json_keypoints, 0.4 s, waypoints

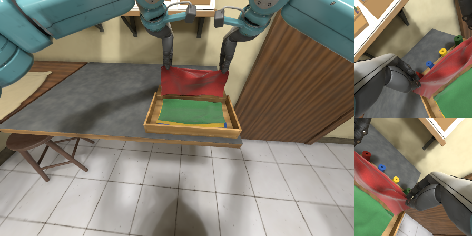R 679 -125 171, 1 0 -100, 100 -1 1, 0, tips 16 40 124, 21 54 125, 4 52 124. L 684 68 176, 0 0 -100, -100 1 0, 0, tips 16 -40 124, 21 -54 125, 5 -53 124. Base. Head 4 46. Camera 260 6 352, 69 5 -72, 7 -100 0
{"right": {"points": [677.5, -124.9, 291.3, 668.7, -124.9, 171.2, 688.7, -125.1, 171.4], "thumb": [16.1, 39.9, 124.4], "index": [21.4, 53.5, 125.2], "middle": [4.1, 52.4, 123.9]}, "left": {"points": [683.9, 68.7, 296.0, 673.7, 68.5, 176.0, 693.7, 68.4, 176.0], "thumb": [16.5, -39.9, 124.4], "index": [21.1, -54.0, 125.1], "middle": [4.6, -52.8, 124.0]}, "base": [0.0, 0.0, 0.000], "head": [0.071, 0.804]}

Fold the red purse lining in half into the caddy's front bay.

{"right": {"points": [685.3, -127.8, 265.5, 673.0, -128.0, 145.7, 693.0, -128.1, 145.3], "thumb": [16.5, 41.7, 123.6], "index": [21.2, 51.6, 124.5], "middle": [4.1, 52.3, 124.3]}, "left": {"points": [687.1, 67.1, 271.6, 675.5, 66.9, 151.7, 695.5, 66.8, 151.5], "thumb": [16.8, -41.8, 123.3], "index": [20.9, -51.6, 124.2], "middle": [4.6, -52.6, 123.9]}, "base": [0.0, 0.1, 0.000]}
